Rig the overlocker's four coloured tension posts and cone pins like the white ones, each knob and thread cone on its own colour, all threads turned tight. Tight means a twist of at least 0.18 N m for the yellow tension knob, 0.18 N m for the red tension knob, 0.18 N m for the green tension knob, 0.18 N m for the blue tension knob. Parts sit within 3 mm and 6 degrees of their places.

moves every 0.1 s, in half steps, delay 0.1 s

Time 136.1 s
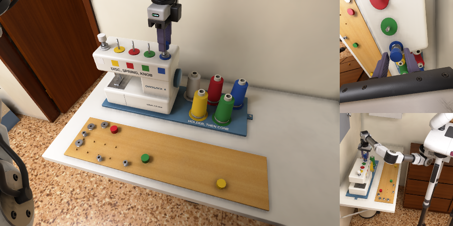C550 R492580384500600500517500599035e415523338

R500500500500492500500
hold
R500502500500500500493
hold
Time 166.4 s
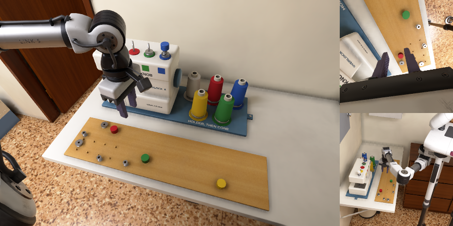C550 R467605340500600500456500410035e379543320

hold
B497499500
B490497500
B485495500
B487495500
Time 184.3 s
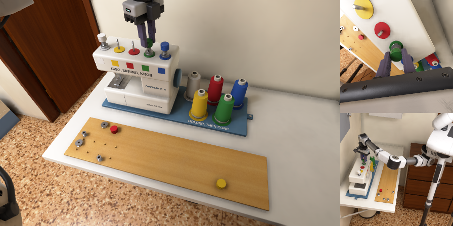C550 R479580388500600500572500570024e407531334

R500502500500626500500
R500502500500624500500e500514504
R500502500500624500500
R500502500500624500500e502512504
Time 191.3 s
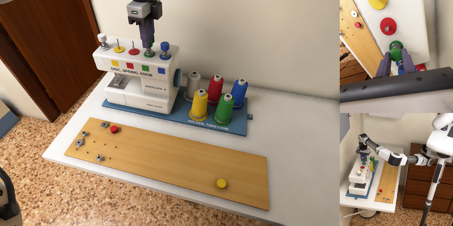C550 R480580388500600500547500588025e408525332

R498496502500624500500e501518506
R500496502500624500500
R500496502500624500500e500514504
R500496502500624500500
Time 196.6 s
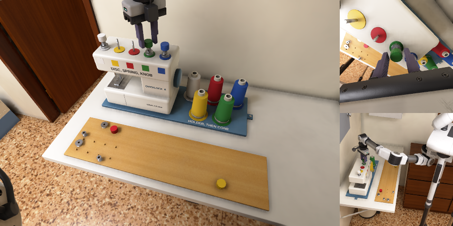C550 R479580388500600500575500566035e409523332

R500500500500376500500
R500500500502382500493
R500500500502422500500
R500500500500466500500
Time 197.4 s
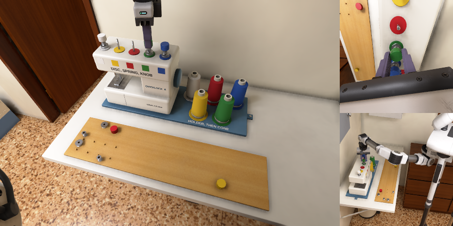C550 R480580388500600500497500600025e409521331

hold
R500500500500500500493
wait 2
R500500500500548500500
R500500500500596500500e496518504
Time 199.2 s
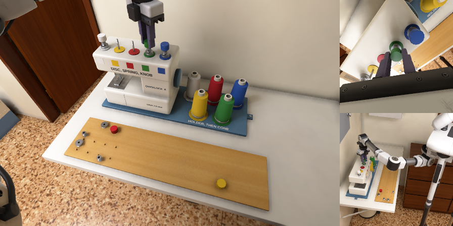C550 R479580387500600500558500418024e407534334

R502500502500624500500
R502500500500624500500e500512502
R502500500500624500500
R500500500500624500500e500510502
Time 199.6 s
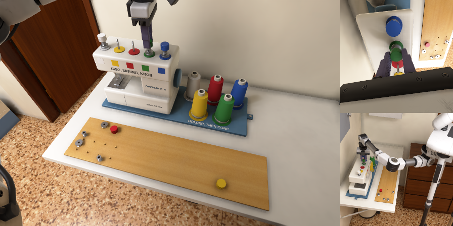C550 R479581388500600500466500406024e408537335

R500500500500624500500
R500500500500624500500e500508502
R502500500500624500500
R500500500498624500500e502506502
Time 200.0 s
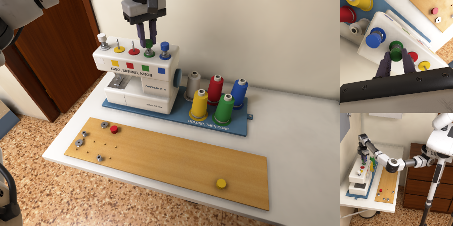C550 R479581388500600500407500464024e408539336

R500500500498624500500
R500500500500616500510e502504502
R500500500500578500500
R500500500500536500500
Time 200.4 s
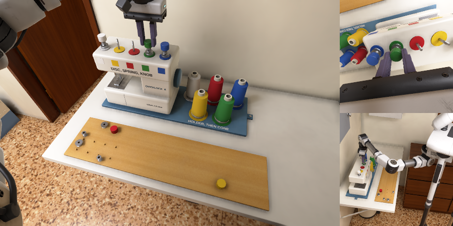C550 R480581388500600500407500537024e408541336

hold
hold
hold
hold
R500500500500452500500
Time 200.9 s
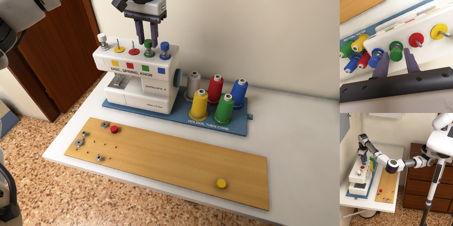C550 R479581388500600500409500541034e408541336

R500500500500404500500e496492496
R500500500500378500500
R500498500500376500500e500486498
R500500500500376500500
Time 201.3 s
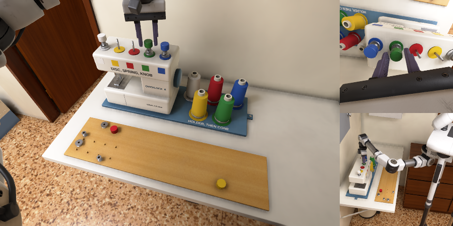C550 R479581388500600500402500480034e408540336

R500500500500376500500e498488496
R500500500500376500500
R500500500500376500500e498486496
R500500500500376500500
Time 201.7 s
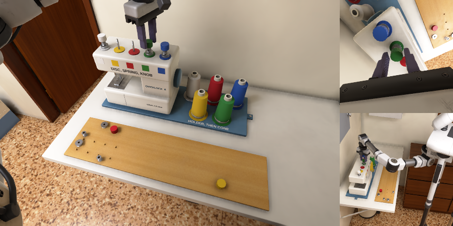C550 R480580388500600500452500412034e408538335

R500500500500376500500e498486496
R500500500500376500500
R500500500500376500500e500482496
R500500500500376500500
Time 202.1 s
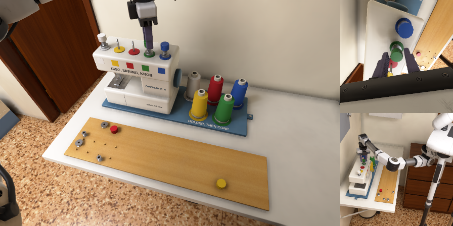C550 R480581388500600500545500411034e408535335

R500498500500376500500e502480496
R500500500500376500500
R498500500500376500500e497484494
R500500500500376500500e499482494
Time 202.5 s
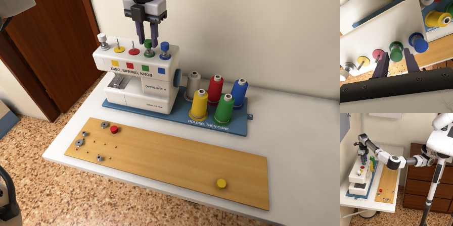C550 R480580388500600500594500465034e408532334

R500500500500376500500
R502500498500376500500e501478494
R500500500500376500500
R500500500500376500500e501478494
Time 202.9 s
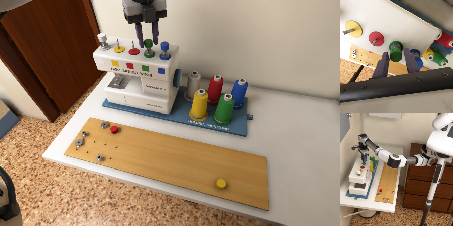C550 R480581388500600500588500548034e408528333

R500500500500376500500
R500500500500378500500e503474492
R500500500500384500493
R500500500500422500500
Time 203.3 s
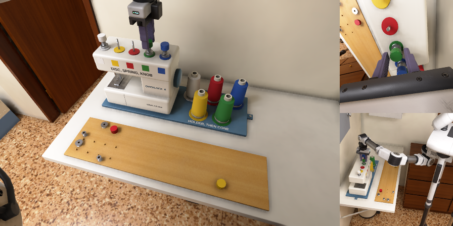C550 R479581388500600500521500598034e409524332

R500500500502466500500
R500500500500492500493
hold
R500500500500500500493
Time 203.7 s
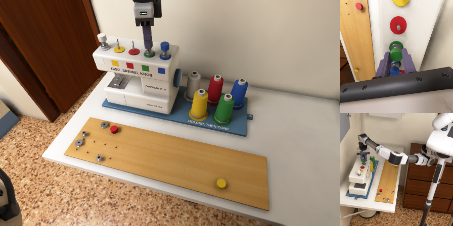C550 R480581388500600500496500600025e409522331

hold
R500500500500502500493
hold
hold
R500500500500548500500e498504500
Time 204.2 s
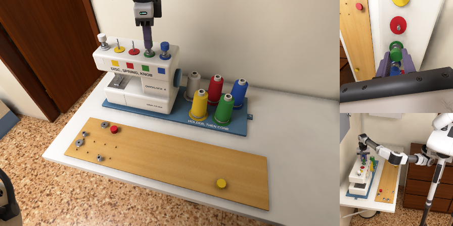C550 R480581388500600500497500600025e409522331

R500500500500594500500
R500500500500622500500e495522507
R500500500500624500500
R500500500500624500500e496518504
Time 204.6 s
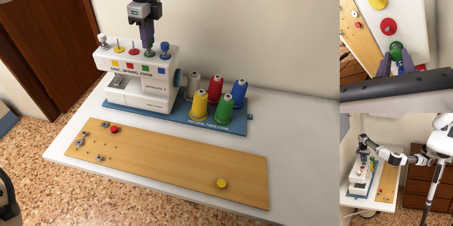C550 R480581388500600500547500589025e408525332

R500500500500624500500
R500500500500624500500e496522504
R500500502500624500500e501518506
R500500502498624500500
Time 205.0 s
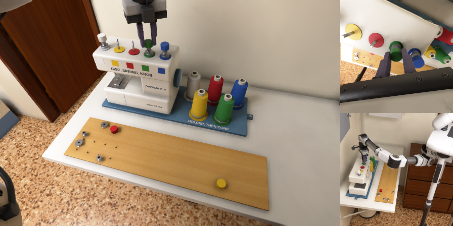C550 R479581387500600500599500512025e407530333

R500500502500624500500e501520506
R500500502500624500500e500514504
R500500502500624500500
R500500502500624500500e500516504
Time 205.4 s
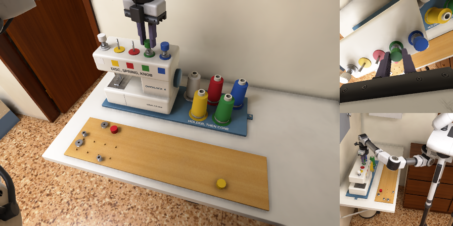C550 R479581388500600500574500432025e407534334

R500500502500624500500
R500500500500624500500e500510502
R500500500500624500500
R500500500500624500500e500508502
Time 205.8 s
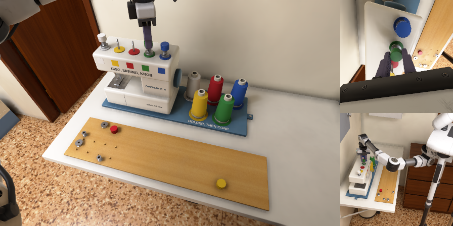C550 R479581388500600500508500400025e407536335

R500500500500624500500
R500500500498624500500e502506502
R500500500498624500500
R500500500500624500500e500510502
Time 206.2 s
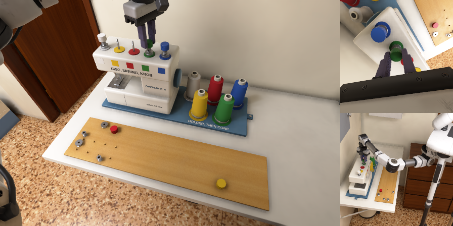C550 R479581388500600500422500437025e408539335

R500500500500624500500
R500500500500624500500e504506504
R500498500500616500510
R500498500500576500500
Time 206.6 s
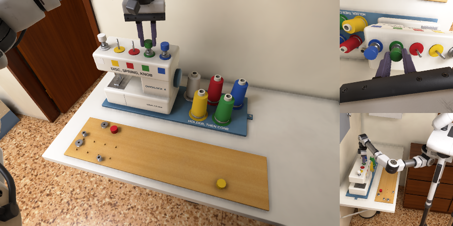C550 R479581388500600500400500507025e408541336

R500498500500534500500
hold
hold
hold
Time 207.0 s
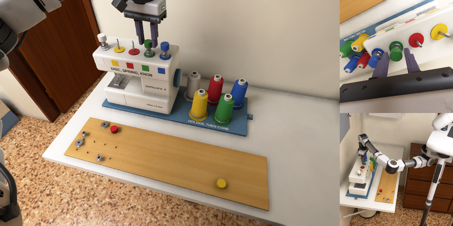C550 R479581388500600500409500541035e408542336

hold
hold
R500500500500452500500e495466492
R500502500500406500500e495456490
R498500498500378500500
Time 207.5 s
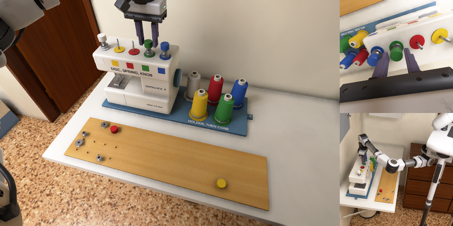C550 R480581388500600500402500521035e408540336

R500500498500376500500e500482496
R500500500500376500500
R500500500500376500500e502478496
R500500500500376500500
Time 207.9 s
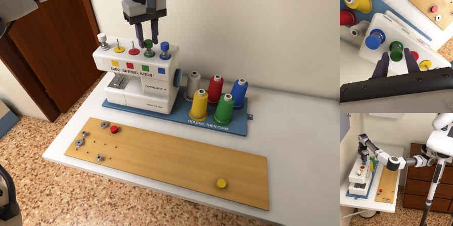C550 R480581387500600500426500432035e407533334

R500500502500376500500e502482496
R500500500500376500500
R500500500500376500500e499480494
R500500500500376500500
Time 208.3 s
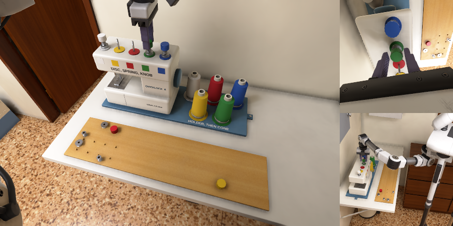C550 R479581388500600500493500400035e408531334

R500500500500376500500
R500500500500376500500
R500500500500376500500
R500500500500376500500e501482494
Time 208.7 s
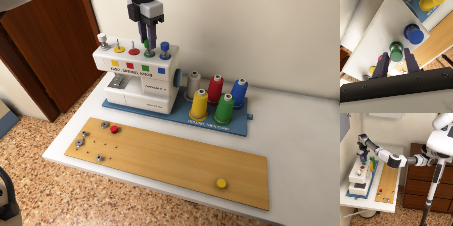C550 R479581388500600500578500437035e408528333

R500500500500376500500
R500498500500376500500e503472492
R500500500500378500500
R500500500500378500500
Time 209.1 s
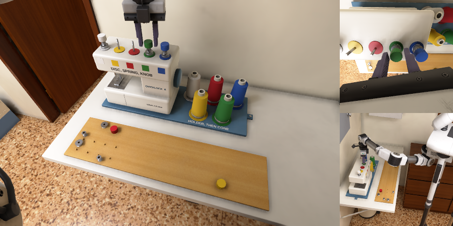C550 R479581388500600500598500518035e409523332

R500500500500376500500e500500500
R500500500500376500500e496512502
R500500500500376500500
R500500500500376500500
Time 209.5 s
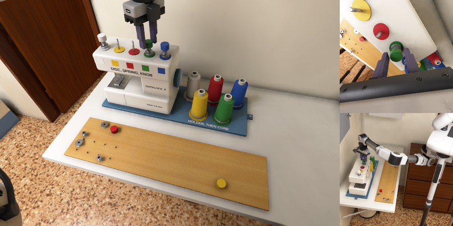C550 R479581388500600500560500580035e409523332

R500500500500384500465e503478494
R500500500500422500500
R500500500500466500500
hold
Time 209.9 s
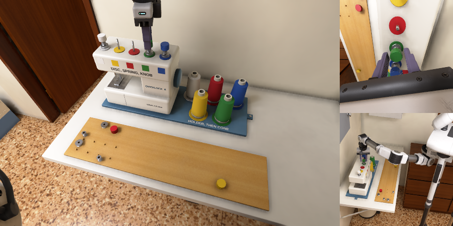C550 R479581388500600500498500600035e409521331

hold
R500500500
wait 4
R500500500502546500500
R500500500502592500500e494518505
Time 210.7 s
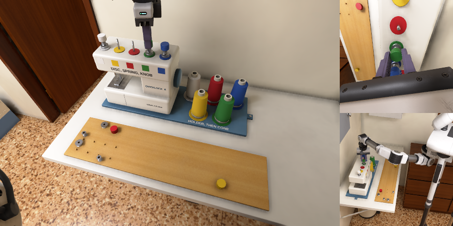C550 R479581388500600500498500600024e409522331

R500500500500618500500
R500500500500618500500e496518504
R500500500500620500500
R500500500500620500500e496520504
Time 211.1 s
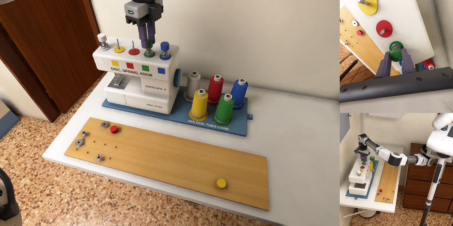C550 R479581388500600500563500578024e408525332

R500500500500620500500
R500500500500620500500e498516504
R500500500500620500500
R500500500500620500500e498516504
